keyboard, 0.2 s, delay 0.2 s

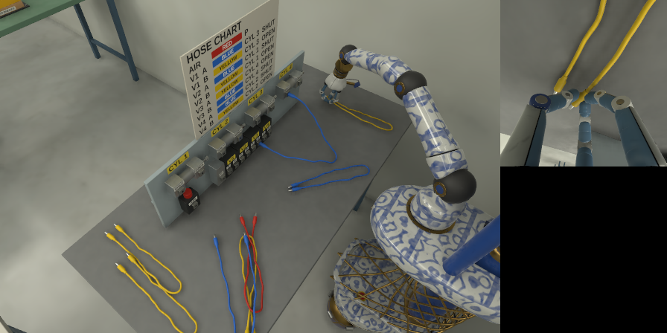R 356 1006 1176, -13 99 9, -63 -1 -78, 7, tips 0 -16 146, 8 6 144, -6 6 144. Base. Camera 1042, 0 79 61, 100 0 0

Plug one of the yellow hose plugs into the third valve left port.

> r3 x7
